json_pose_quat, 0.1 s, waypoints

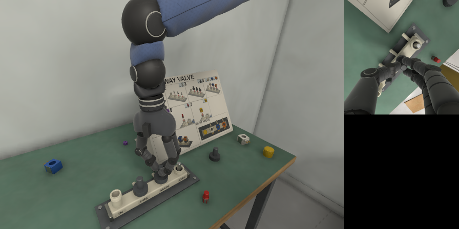R 688 -101 88, -10 -2 -100, -90 -42 10, 2, tips 0 -13 176, 15 11 178, -15 14 177. Base. Camera 412 152 439, 60 -66 -45, -73 -68 2
{"arm": {"position": [0.688, -0.101, 0.088], "rotation": [0.035, 0.841, -0.539, -0.035], "gripper": 0.002, "thumb": [0.000, -0.013, 0.176], "index": [0.015, 0.011, 0.178], "middle": [-0.015, 0.014, 0.177]}, "base": [0.000, 0.000, 0.000]}

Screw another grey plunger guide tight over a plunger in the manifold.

{"arm": {"position": [0.687, -0.105, 0.088], "rotation": [0.013, 0.640, -0.768, -0.033], "gripper": 0.000, "thumb": [0.000, 0.000, 0.171], "index": [0.015, 0.002, 0.174], "middle": [-0.015, 0.004, 0.174]}}
